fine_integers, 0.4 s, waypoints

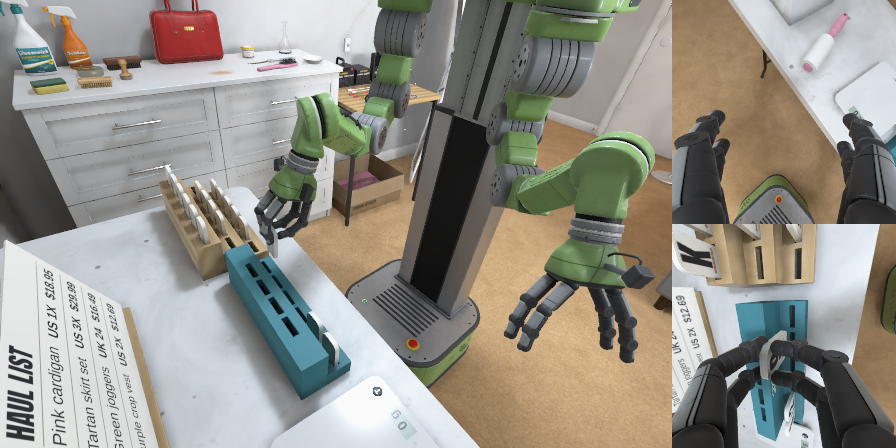R 590 -16 140, 35 -4 -93, -93 10 -36, 3, tips 18 -25 148, 18 -6 134, -18 -7 133, -18 -27 147. L 421 490 187, 36 31 -88, 74 -67 7, 126, tips 18 74 147, 18 -74 147, -18 -74 147, -18 74 147. Base. Camera 895 496 611, -54 -59 -60, -77 64 6
59038,-1553,13989,-19231,21365,-3957,270,1844,-2453,14759,1842,-583,13413,-1842,-710,13328,-1842,-2672,14746,42123,49007,18671,-26591,-12156,-7146,12610,1842,7401,14657,1842,-7408,14653,-1842,-7408,14653,-1842,7408,14653,0,0,0

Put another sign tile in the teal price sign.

60591,11183,15265,-18982,21078,-4287,7,1843,-1808,14566,1842,-1002,13168,-1842,-994,13145,-1842,-2434,14762,42128,49003,18676,-26589,-12148,-7153,12610,1842,7401,14657,1842,-7409,14653,-1842,-7409,14653,-1842,7409,14653,-1,8,1
